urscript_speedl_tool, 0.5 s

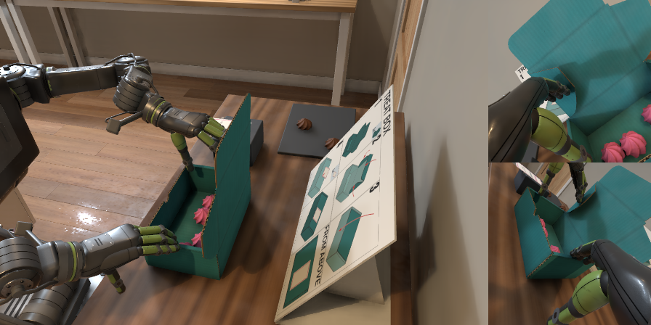R -209 568 435, 34 92 18, 71 -38 60, 96, tips 15 -12 123, 21 106 124, 4 109 125, -13 107 122, -28 104 102. L -101 508 651, 44 87 -21, -80 48 36, 96, tips 15 12 123, 22 -102 125, 4 -106 125, -12 -107 122, -28 -104 102. Base. Camera 636, -3 62 79, 100 5 0

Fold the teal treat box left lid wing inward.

speedl(in_tool([-0.001, 0.000, 0.000, 0.00, 0.00, 0.00]), a=5) # right
rq_move(16) # right
set_thumb([0.000, 0.000, 0.000]) # right
set_index([0.000, 0.000, 0.000]) # right
set_middle([0.000, -0.004, -0.001]) # right
set_ring([0.000, 0.000, 0.000]) # right
set_little([0.000, 0.000, 0.000]) # right
speedl(in_tool([0.030, -0.035, 0.024, -0.02, -0.12, -0.25]), a=5) # left
rq_move(0) # left
set_thumb([0.000, 0.000, 0.000]) # left
set_index([-0.001, 0.009, 0.003]) # left
set_middle([0.000, 0.000, 0.000]) # left
set_ring([0.000, 0.000, 0.000]) # left
set_little([0.000, 0.000, 0.000]) # left
set_base([0.000, 0.000, 0.000])
